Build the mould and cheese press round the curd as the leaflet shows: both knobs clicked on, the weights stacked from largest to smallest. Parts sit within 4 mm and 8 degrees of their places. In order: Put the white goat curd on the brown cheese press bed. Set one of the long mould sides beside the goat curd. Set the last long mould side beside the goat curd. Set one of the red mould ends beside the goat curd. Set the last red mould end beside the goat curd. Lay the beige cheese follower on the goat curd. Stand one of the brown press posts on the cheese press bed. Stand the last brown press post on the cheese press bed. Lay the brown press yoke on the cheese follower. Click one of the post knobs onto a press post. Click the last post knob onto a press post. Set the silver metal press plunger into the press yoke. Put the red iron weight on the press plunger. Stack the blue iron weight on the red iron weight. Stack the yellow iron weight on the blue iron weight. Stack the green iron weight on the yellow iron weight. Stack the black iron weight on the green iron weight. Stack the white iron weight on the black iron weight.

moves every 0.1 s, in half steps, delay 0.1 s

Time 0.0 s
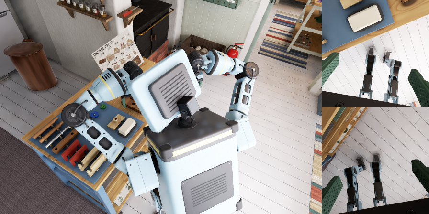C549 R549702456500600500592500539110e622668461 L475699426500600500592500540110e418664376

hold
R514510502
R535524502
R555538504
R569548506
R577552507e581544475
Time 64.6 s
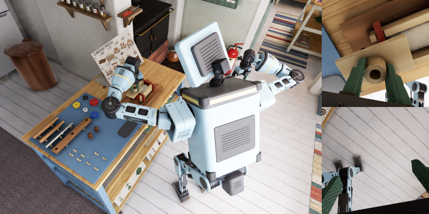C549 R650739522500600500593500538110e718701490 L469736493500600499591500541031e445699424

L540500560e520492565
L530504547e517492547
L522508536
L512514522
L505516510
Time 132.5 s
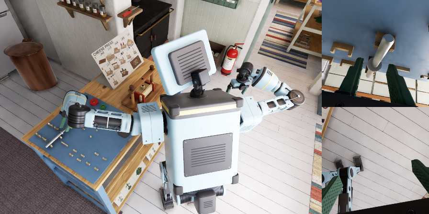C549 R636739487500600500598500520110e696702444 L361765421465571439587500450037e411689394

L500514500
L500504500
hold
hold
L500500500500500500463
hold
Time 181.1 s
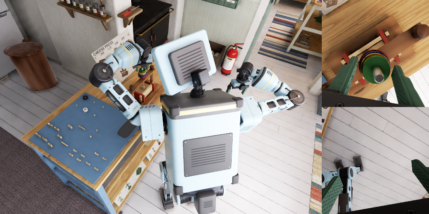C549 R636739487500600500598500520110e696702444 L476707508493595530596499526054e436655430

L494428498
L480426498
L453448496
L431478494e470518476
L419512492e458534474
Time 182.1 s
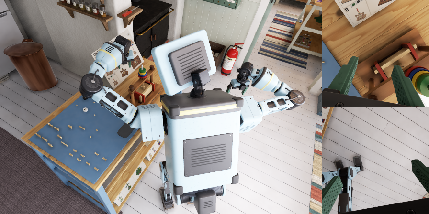C549 R636739487500600500598500520110e696702444 L444705504493595530596499526054e423665417

L413556490
L415556491500500500503
L414556493
L412556492
L413556490
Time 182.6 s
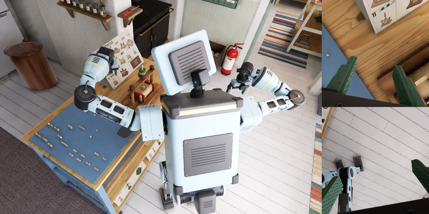C549 R636739487500600500598500520110e696702444 L420721502493595530597499526057e416676410

L415556491e484540485
L415556491e486538490
L412556492e490532491
L414554493
L415554491
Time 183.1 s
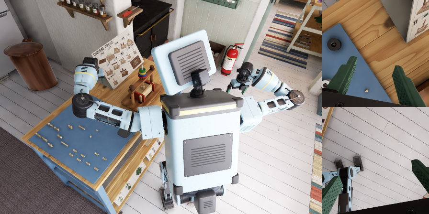C549 R636739487500600500598500520110e696702444 L396736499493595530597499526057e413685407

L415554491
L419554492
L431552494
L443548495
L461546497
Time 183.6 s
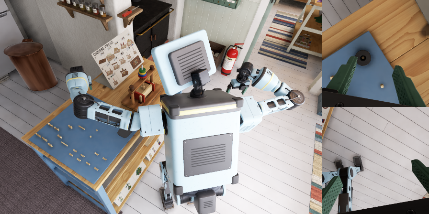C549 R636739487500600500598500520110e696702444 L376751496493595530596499526057e412690411

L477544499
L490534499
L496524499
L498512499
hold
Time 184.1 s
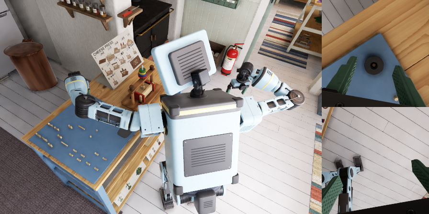C549 R636739487500600500598500520110e696702444 L373759496492595530596500526057e412693413

hold
hold
L502518501500498500500
L502534501499498502500
L500538500
L500530500
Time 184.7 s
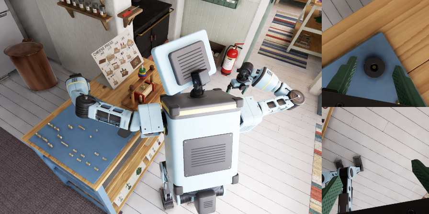C549 R636739487500600500598500520110e696702444 L373764496491595529596501527057e412694414

L500520500
L500512500
hold
hold
L500500500500500500468
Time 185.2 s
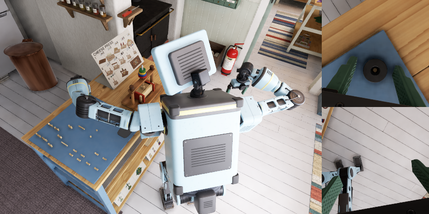C549 R636739487500600500598500520110e696702444 L373767496491595530596501527057e412695414

hold
hold
hold
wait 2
L500496500
L502474501
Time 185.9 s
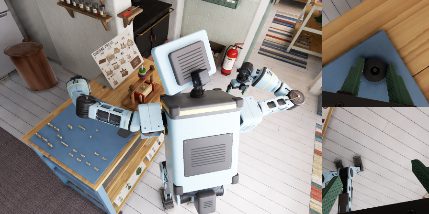C549 R636739487500600500598500520110e696702444 L373767496491595530596501527034e412695414

L504448501
L510424501
L523410501
L541406504
L559412505
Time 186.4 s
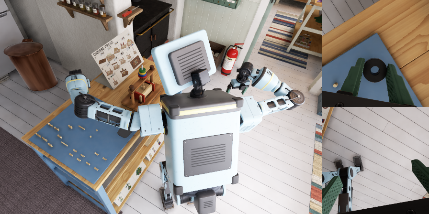C549 R636739487500600500598500520110e696702444 L377750497491595530596500527034e412688410

L575426508e501482484
L585436509
L591444509
L593446510
L595448510
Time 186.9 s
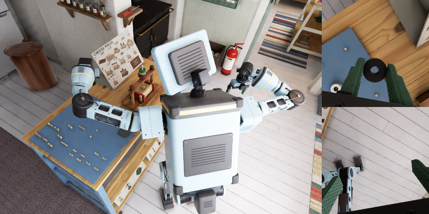C549 R636739487500600500598500520110e696702444 L399731499491595530596501527034e413682407

L595446510
L593448510
L593448510
L595446510501502498500
L595446510
